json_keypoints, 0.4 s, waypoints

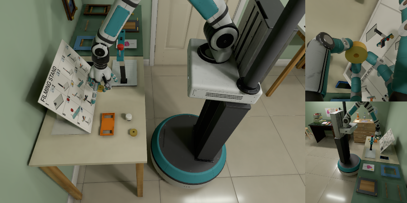R 584 102 895, 16 3 -99, 91 -38 13, 30, tips 0 -22 146, 93 -30 144, 14 19 146, -14 20 146, -92 -30 144. Base. Camera 281 753 1647, 3 -62 -78, -99 -11 5
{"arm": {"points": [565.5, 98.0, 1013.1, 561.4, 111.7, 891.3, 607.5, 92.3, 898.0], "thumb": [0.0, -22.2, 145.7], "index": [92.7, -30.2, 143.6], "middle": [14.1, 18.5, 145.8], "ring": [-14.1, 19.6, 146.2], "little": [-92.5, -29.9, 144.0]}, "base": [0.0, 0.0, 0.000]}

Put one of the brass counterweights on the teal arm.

{"arm": {"points": [558.3, 80.1, 1079.1, 587.1, 91.3, 961.8, 619.3, 82.9, 974.3], "thumb": [0.0, -3.1, 134.8], "index": [90.0, -29.2, 144.5], "middle": [3.0, 4.6, 136.9], "ring": [-3.5, 4.8, 137.0], "little": [-91.2, -29.8, 144.6]}}
